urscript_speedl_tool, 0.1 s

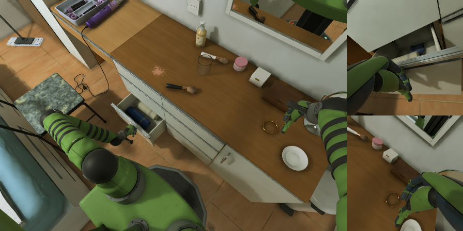R 416 660 268, -9 99 -14, 53 17 83, 44, tips 15 11 146, 23 70 144, 6 70 143. L -355 1287 457, 2 100 6, -27 6 -96, 3, tips 15 -31 146, 24 -51 144, 6 -48 143. Camera 1536, -3 90 43, 100 4 0

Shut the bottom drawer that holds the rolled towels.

speedl(in_tool([0.000, 0.000, 0.000, 0.00, 0.00, 0.00]), a=5) # right
rq_move(159) # right
set_thumb([0.000, 0.000, 0.000]) # right
set_index([0.000, 0.000, 0.000]) # right
set_middle([0.000, 0.000, 0.000]) # right
speedl(in_tool([0.079, -0.180, 0.007, 0.00, 0.00, 0.00]), a=5) # left
rq_move(239) # left
set_thumb([0.000, 0.000, 0.000]) # left
set_index([0.000, 0.000, 0.000]) # left
set_middle([0.000, 0.000, 0.000]) # left
